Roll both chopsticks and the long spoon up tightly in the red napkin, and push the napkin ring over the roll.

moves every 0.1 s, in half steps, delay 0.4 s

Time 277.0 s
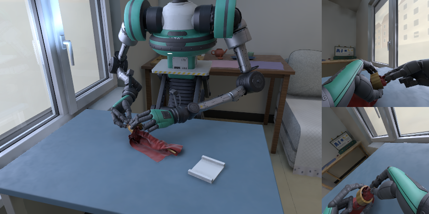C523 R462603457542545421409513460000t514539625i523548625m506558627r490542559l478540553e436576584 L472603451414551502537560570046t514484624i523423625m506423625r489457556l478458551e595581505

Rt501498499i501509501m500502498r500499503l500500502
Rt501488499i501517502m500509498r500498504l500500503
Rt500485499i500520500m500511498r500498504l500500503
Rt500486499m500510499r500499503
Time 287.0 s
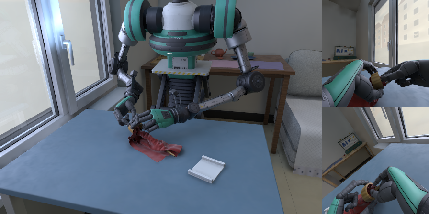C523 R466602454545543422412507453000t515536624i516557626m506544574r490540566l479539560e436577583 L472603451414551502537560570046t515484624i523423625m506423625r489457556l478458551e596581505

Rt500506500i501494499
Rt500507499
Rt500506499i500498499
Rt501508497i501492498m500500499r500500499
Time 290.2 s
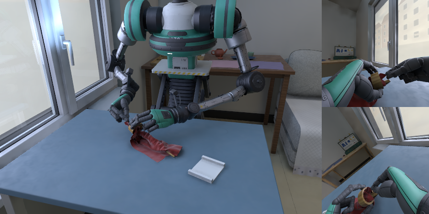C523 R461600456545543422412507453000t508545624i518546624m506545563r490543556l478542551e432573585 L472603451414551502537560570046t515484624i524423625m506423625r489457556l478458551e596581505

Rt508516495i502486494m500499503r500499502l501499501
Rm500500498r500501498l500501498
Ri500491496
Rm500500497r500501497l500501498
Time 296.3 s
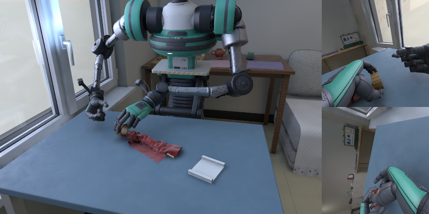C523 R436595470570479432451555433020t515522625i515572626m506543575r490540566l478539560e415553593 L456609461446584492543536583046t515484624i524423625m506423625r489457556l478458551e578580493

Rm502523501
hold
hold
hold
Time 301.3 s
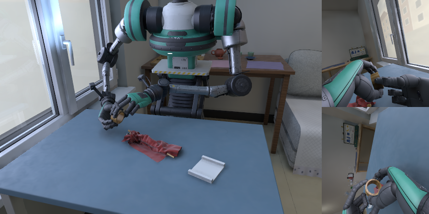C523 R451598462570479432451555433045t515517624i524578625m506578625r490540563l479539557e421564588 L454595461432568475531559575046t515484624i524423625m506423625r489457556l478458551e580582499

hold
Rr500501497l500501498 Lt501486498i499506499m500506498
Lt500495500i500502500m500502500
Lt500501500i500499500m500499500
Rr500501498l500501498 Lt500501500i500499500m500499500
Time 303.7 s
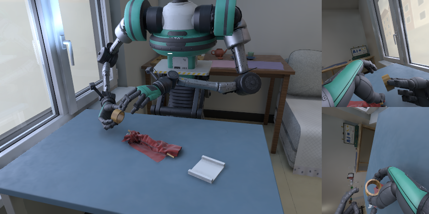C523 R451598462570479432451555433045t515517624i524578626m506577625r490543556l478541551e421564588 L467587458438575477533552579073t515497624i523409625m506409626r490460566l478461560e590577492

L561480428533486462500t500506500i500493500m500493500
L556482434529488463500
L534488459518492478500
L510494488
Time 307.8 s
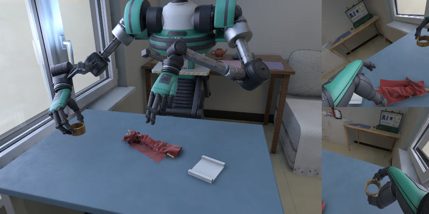C523 R422593433543589487470500405045t515517624i524577626m506577625r490543556l478541551e415564547 L491581432483598506530500595094t515507624i523399625m506399626r490460566l479461560e585563472

R500556500
R500552500
R501532502
hold
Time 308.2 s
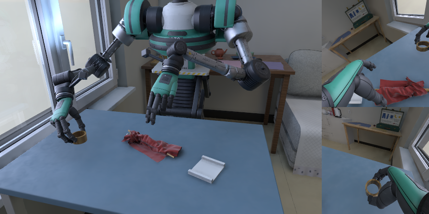C523 R422605433543589487470500405045t515517624i524577626m506577625r490543556l478541551e418567547 L490581432484598506530500595094t515507624i523399625m506399626r490460566l479461560e585563472

R500500500
hold
hold
R500502500
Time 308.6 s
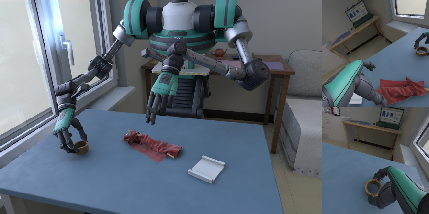C523 R422612434543589486470500405045t515517624i524577626m506577625r490543556l478541551e419569547 L490581432484598506530500595094t515507624i523399625m506399626r490460566l479461560e585563472

R500506500
R500508500
R500508500
R500508500
R500508500
R500508500
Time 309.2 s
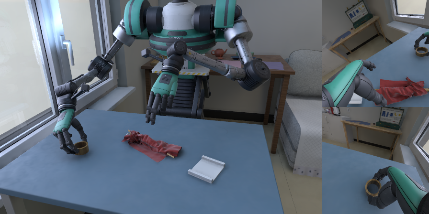C523 R422613433543589486470500405045t515517624i524577626m506577625r490543556l478541551e420569547 L491581432484598506530500595094t515507624i523399625m506399626r490460566l479461560e585563472

R501508502m500493499
R501498502
hold
hold
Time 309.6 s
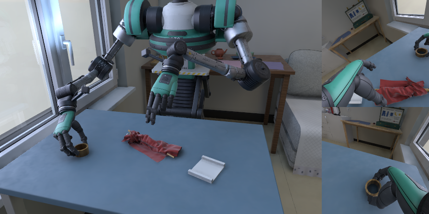C523 R422615433543589486470500405045t515517624i524577626m506577625r490543556l478541551e420569547 L491581432483598506530500595094t515507624i523399625m506399626r490460566l479461560e585563472

hold
hold
hold
Rt500510498i499493499m500496499
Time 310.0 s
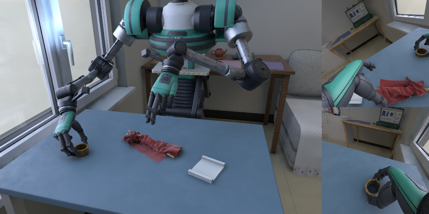C523 R422615434543589486470500405045t516517624i524578626m506577625r490543556l478541551e420569547 L490581432484598506530500595094t515507624i523399625m506399626r490460566l479461560e585563472

Rt500502500i500499500m500499500
Rt500499500i500501500m500501500
Rt500499500i500502500m500502500
Rt500499500i500502500m500502500
Rt500498500i500503500m500503500
Rt500492500i500507500m500507500r500498502l500499501
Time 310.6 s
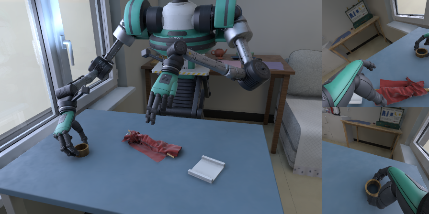C523 R422615434543589486470500405049t515515624i524579626m506579625r490543556l478541551e420569547 L491581432483598506530500595094t515507624i523399625m506399626r490460566l479461560e585563472

Rt500491500i500507500m500508500r500499504l500499503
Rt500493500r500498507l501498506
Rl500500504
Rr500500504l501500502
Rr500500502l500500502
R500490500r500500502
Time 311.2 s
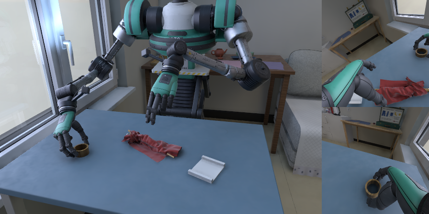C523 R422615434543589486470500405063t515508624i524586626m506586625r490542558l478540553e420569547 L491581432484598506530500595094t515507624i523399625m506399626r490460566l479461560e585563472

R500466500r500499503
R506448504r500500502l501500502 L500508496500504500500t500496500i500505500m500504500
R519448512502500506500r500500501 L503526486497512499500
R537460520504500511500t500501500m500499500 L508544476497518499500t500492500i500505500m500508500
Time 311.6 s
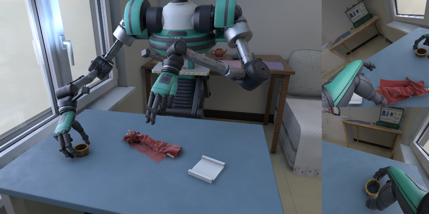C523 R422615434543589486470500405066t515506624i524587626m506588625r490541564l478540557e420569547 L491581432484598506530500595094t515507624i523399625m506399626r490460566l479461560e585563472

R559474531506498517500 L508552471496522500500t500497500i500504500m500504500
R572482539508498521500t500502500 L508554469495524498500t500493500i500508500m500507500
R576484542508500522500t500507500i499497500m500497500r500500499 L506554470495524498500i500510500
R576486544509500524500t500501500i500501500m500499500r500499500l500499501 L507546474496518500500t500497500i500504500m500505500
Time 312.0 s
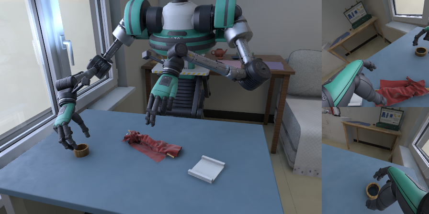C523 R424605435540591487469500405067t515506624i524587626m506588625r490541566l479540559e418568550 L491585430484599506536500593086t515503625i523403625m506402626r490460566l479461560e587563473

R578486543509498524500i500499500m500499500 L505524485498510501500t500497500i500504500m500505500
R567486535505498519500t500498500r500500501 Lt500497500
R535492519504500509500
Lt500497500
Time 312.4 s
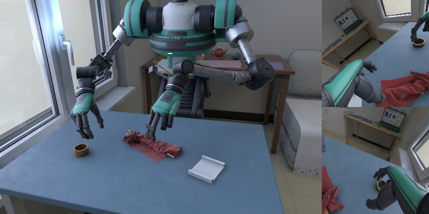C523 R439601444525597492469500405061t515510624i524586626m506586625r490541566l479540559e419569554 L492597424487599505552502586070t515496625i523413625m506409626r490460566l479461560e590563474

R500500500 Lt500497500i500502500m500503500
R500500500500498500500 Lt500501500i501500500m500501500
Lt500501500i500499500
Lt500504500i500494501m500497500r500500502
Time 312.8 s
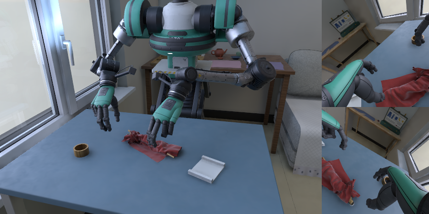C523 R449599450514599496469500405062t515508624i524586626m506585625r490540566l478539560e420570554 L493599423487599505554503584065t515494625i523415625m506414626r490460566l479461560e590563474

Lt500510500i499489501m500491500r500501519l501504509
Lt501511500i498483499m499484500r498480547l500495533
Lt501513499i498485498m498483500r495446553l496465548
Lt500511498m498487499r498441537l491436534
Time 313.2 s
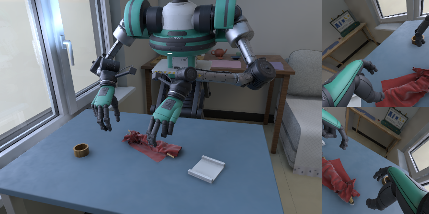C523 R449599450514599496470500405062t515508624i524586626m506585625r490540566l478539560e420570554 L493599423487599505554503584063t515493625i524415626m506415626r490460566l479461560e590563474

Lr500456511l492442512
Ll497468496
Lm500499500r500488498l500487494
Lr500492498
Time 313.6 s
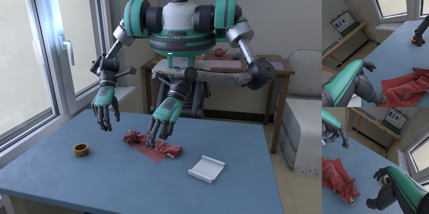C523 R449599450514599496470500405062t515508624i524586626m506585625r490540566l478539560e420570554 L493599423487599505554503584095t516507624i522396625m505398626r487429620l478446603e590563474

Rt500496501i499504501m500503501r500500502
Rt500489501i499510501m499509501r500497517l502497508 Ll500499500
Rt500485500i498517499m498515500r498518545l500506533 Ll500499500
Rt500486498i498515497m498517499r495548553l496535547 Ll500500501
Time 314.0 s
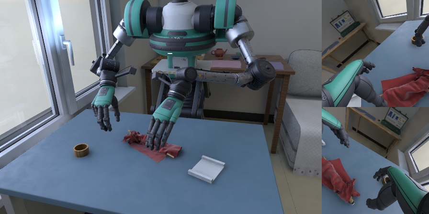C523 R449599450514599496470500405062t515508624i524586626m506585625r490540566l478539560e420570554 L493599423487599505554503584096t515512623i522394624m504393625r488397623l472398604e590563474

Rt500490498i498509498m499513499r498562537l492564534
Ri499504499r500548512l493559511
Rt500497499r501526499
Rr500512498l499512494 Ll500499500
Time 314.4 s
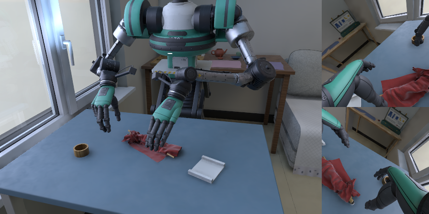C523 R449599450514599496470500405088t515496625i522600626m505597626r489544598l480537581e420570554 L493599423487599505554503584096t515512623i522394624m504393625r488393621l472395602e590563474

Rt500503501i500496501m500495500r500497499l501495502 Lt500491501i499504501m500505500r500505500l500502502
Rt500509501i500490501m500490500r500489500l501490505 Lt500485501i499510501m500510500r500511500l501507504
Rt500514501i500488501m500488500r500489500l500489505 Lt500484501i500512501m500512500r500512500l501508504
Rt500513500i500488500m500488500r500489500l500489502 Lt500487500i500512500m500512500r500512500l500509504
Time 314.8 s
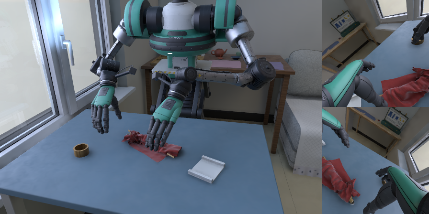C523 R449599450514599496470500405096t515489623i521606624m504606625r488603622l472601604e420570554 L493599423487599505554503584096t515512623i522394624m504393625r488393621l472396602e590563474

Rt500511500i500488500m500488500r500489500l500489501 Lt500488500i500511500m500512500r500513500l500509504
Rt500512500i500488500m500488500r500489500l500496500 Lt500493500i500511500m500512500r500512500l500507503
Rt500512500i500488500m500488500r500490500l500497500 Lt500495500i500501500m500501500r500505500l500506501
Rt500505500i500495500m500495500r500495500l500498500 Lt500491500i500502500m500501500r500503500l500506500
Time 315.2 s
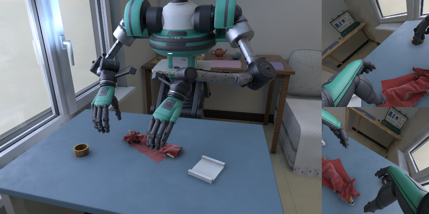C523 R449599450514599496470500405081t515499625i521595625m504596625r488594622l472591609e420570554 L493599423487599505554503584077t515497624i521406626m504404625r488405621l473403606e590563474

Rt500503500i500496500m500495500r500496500 Lt500498500i500503500m500503500r500502500l500502500
Ri500499500m500499500 Lt500498500i500503500m500503500r500503500l500503500
Rt500506500i500496500m500498500 Lt500503500i500501500m500501500r500501500
Rt500502500i500499500m499499500 Lt500501500m501500500r500501500
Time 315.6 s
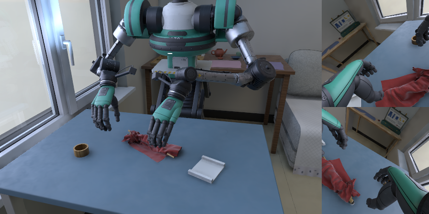C523 R449599450514599496470500405053t515513624i521580625m504581625r488581622l473582609e420570554 L493599423487599505554503584059t515488624i521415626m504414625r488416621l472413609e590563474

R502502499t500504500i500497500m500498500r500498500l500498500 L498502501499498498500t500495500i500503500m500502500r500502500l500503500
R507506502501500502500t500501500i500499500m500499500l500500499 L496508501499494496500t500499500i500501500m500501500r500501500l500501500
R511510502501500504500t500501500r500496500l500496500 L494512500499492496500t500498500i500505500m500505500r500504500l500504500
R514512503501500504500t500506499i500497499m500498499 L494514500500490496500i500505500m500505500
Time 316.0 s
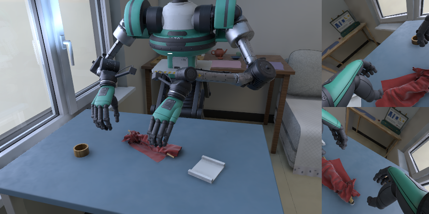C523 R449599450514599496470500405047t515516624i521577625m504579625r488579622l473580609e420570554 L493599423487599505554503584054t515486624i521417626m504416625r488419621l472417609e590563474

R513512501501500504500t500503500i500496500m500496500r500496500l500496500 L494514502500490496500t500497500m500505500r500505500l500504500
R514512503503500503500t500503500i500496500m500495500l500497500 L494514502499490496500i500504500m500505500
R513512501501500504500t500503500i500496500r500496500l500496500 L494516500498490494500t500496500i500505500m500505500r500504500l500504500
R514514503501500504500t500503500i500497500m500495500 L492514501500490494500t500501500i500501500m500502500l500503500
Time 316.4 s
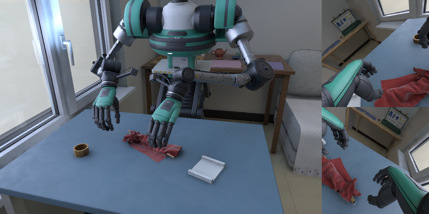C523 R451601450512599496470500405044t515518624i521576625m504578625r488576622l473578609e421571553 L492601422489599504550502587049t515484624i521420626m504419625r488421621l472420609e588564475

R512514504501500504500m500499500r500496500l500496500 L492514501500490496500t500495499i500504499r500504500l500504500
R514512503501500504500t500499500i500500501r500498500l500499500 L494514500499490496500t500500501i500502500m500501500r500501500l500501500
R513512501501500504500t500504500i500496500m500495500r500496500l500496500 L494514502499490496500t500496500i500505500m500505500r500504500l500504500
R513512501501500504500m500495500 L494514500500492496500t500497500
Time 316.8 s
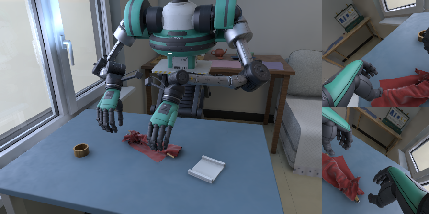C523 R454604450509600498470501405034t515522624i521571625m504573625r488572622l472573609e423573552 L490604423492600503543501590040t515480624i521426626m504425625r488426621l472424609e584566475

R511512502501500504500i500494500r500495500l500495500 L492514501500492494500t500494500i500505500m500505500r500504500l500504500
R514512503503500503500t500504500i500496500m500495500 L494514500498490494500m500505500
R511510502i500499500m500499500 L494512502499492496500t500497500m500501500
R507506502501500502500t500508498i500496498m500498499 L498506501499496498500t500499500m500501500
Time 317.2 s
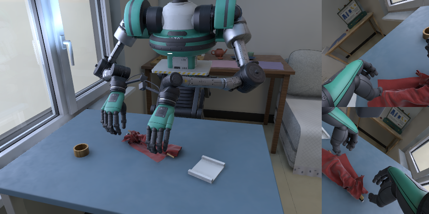C523 R456607451506600499470501405029t515525624i521568626m504569625r488568622l472570609e425574552 L489607423495600502536500593035t515478625i521430625m504428625r488429621l472427609e580567475

Rt500501500i500499500m500499500 Lm500501500
Rt500504499i500497500m500498500
Rt501508498i500495499m500497500
R498502501t500498500i500501500m500501500 L500504500
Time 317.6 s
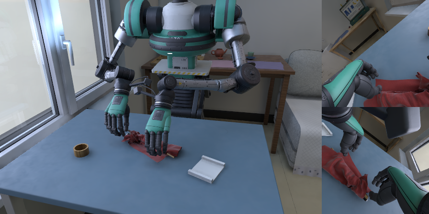C523 R459609452504600501470502405020t515529624i521564625m504565625r488564622l472566609e427575551 L488610423499600502531499595025t515473624i521434625m504432625r488432621l472430609e577568476

R497508499t499497501m499500500 L500512500
R499514498i500504501 L501520502
R500516500m500499500 L501522504
R500518500m501500500r500499500l500499500 L502518506
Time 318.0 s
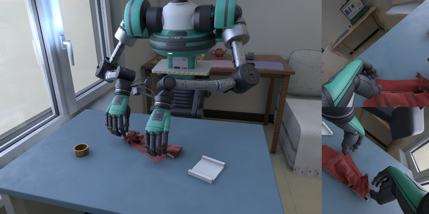C523 R459609452504600501470502405009t516536623i521559624m504562625r488564622l472566609e427575551 L488610423499600501531499595025t515473625i521434625m504433625r488432621l472430609e577568476

R499518498t501505499i500497499m500499500 L504508509e506500500
R499514498t500501500i500499500m500501500r500497500l500497500 L504502511
Rt501505499i500498500m500499500r500495500l500495500
Rt500498501i500501501r500501500l500501500 L501500502
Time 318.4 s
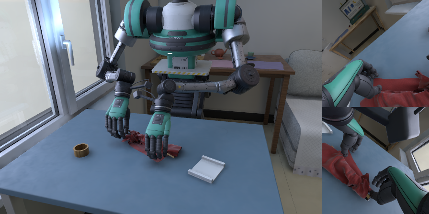C523 R459612451504600501470502405017t515531624i521563625m504563625r488564622l472566609e427575552 L488614423499600501531499595025t515473625i521434625m504433625r488432621l472430609e577569477

R501500502m500499500l500502500
hold
hold
Rt500499500
